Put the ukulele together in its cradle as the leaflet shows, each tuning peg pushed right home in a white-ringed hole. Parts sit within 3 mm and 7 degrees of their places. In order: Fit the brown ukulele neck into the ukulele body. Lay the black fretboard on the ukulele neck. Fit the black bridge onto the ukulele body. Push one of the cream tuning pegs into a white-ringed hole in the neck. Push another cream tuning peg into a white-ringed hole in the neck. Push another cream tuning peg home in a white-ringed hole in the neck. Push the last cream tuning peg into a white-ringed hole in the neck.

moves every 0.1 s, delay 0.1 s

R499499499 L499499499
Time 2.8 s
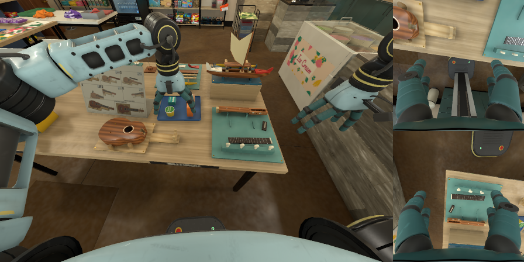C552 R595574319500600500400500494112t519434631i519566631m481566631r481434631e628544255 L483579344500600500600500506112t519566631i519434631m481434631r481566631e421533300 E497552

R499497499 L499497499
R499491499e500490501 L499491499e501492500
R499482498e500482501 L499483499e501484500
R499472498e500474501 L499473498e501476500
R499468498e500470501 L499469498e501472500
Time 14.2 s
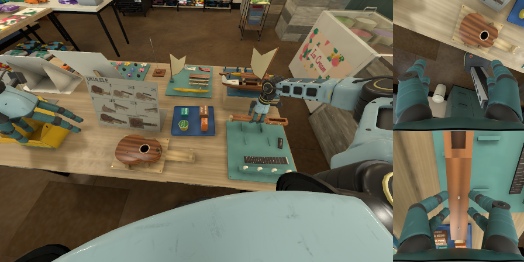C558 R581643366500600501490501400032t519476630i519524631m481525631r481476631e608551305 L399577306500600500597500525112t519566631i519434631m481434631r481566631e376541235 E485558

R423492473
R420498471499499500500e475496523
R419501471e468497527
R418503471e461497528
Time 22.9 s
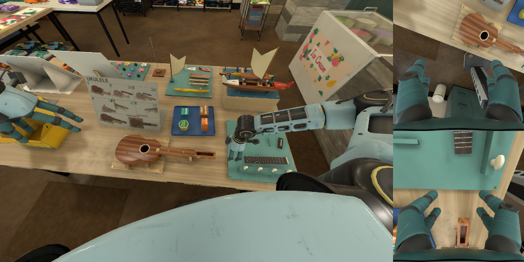C558 R551654321499600500494499400073t519455631i519545632m481545631r481456631e609556302 L399577306500600500597500525112t519566631i519434631m481434631r481566631e376541235 E485558

R587506496500498499500
R586508497
R581510497
R572513497501499499500
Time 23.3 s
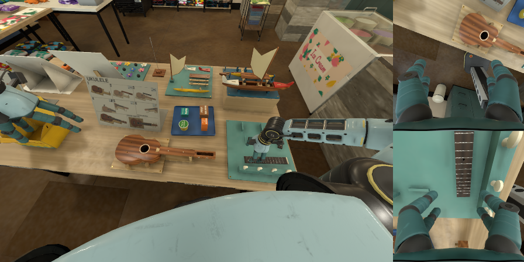C558 R581657320499600499496499400074t519455631i519545632m481545631r481456631e623553279 L399577306500600500597500525112t519566631i519434631m481434631r481566631e376541236 E485558

R559516497
R546520498
R531520499
R518518499
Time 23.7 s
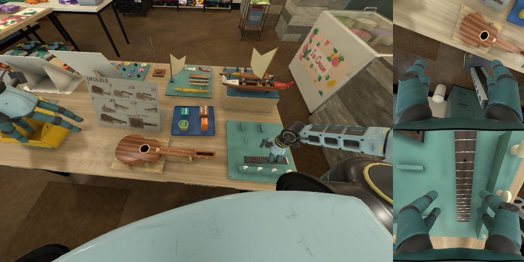C558 R597662320499600500496500400074t519455631i519545632m481545631r481456631e625552274 L399577307500600500597500525112t519566631i519434631m481434631r481566631e376541236 E485558

R508512499
hold
hold
hold
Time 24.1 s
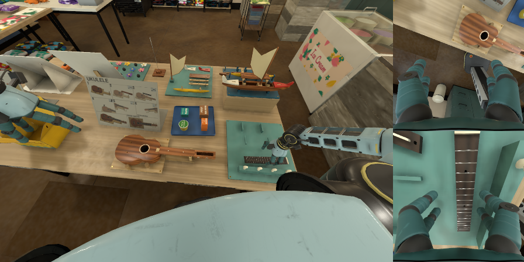C558 R600666320500600500496500400074t519455631i519545632m481545631r481456631e624553276 L399577306500600500597500525112t519566631i519434631m481434631r481566631e376541236 E485558

hold
hold
hold
R498500499
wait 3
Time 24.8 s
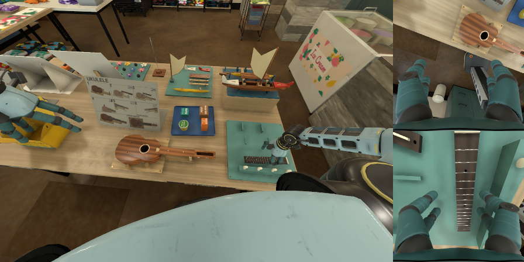C558 R600666320500600500496500400074t519455631i519545632m481545631r481456631e624553276 L399577306500600500597500525112t519566631i519434631m481434631r481566631e376541236 E485558

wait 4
R500505499
R500510499500499500500
R500515501
R500515503
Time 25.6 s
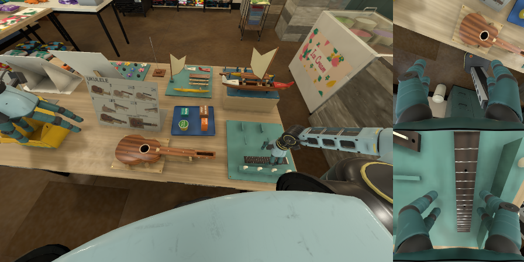C558 R600667320500600500496500400074t519455631i519545632m481545631r481456631e624553277 L399577307500600500597500525112t519566631i519434631m481434631r481566631e376541236 E485558

R500510507
R500505510
R500501512
R500500511t500503496i500502499m500496494r500503494
